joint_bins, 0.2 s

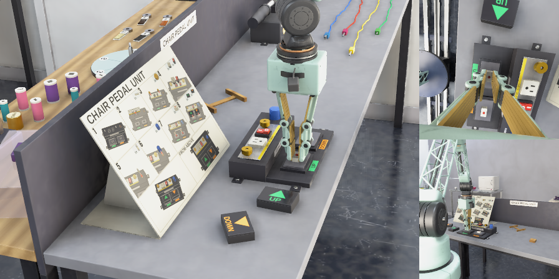R joints -25 37 119 0 25 115, 630 276 53, 0 0 -100, 100 0 0, 14. Torso joints 97. Camera 274 1689 864, 33 -82 -47, -94 -35 -6

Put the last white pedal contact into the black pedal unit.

128 128 128 128 128 128 0 128
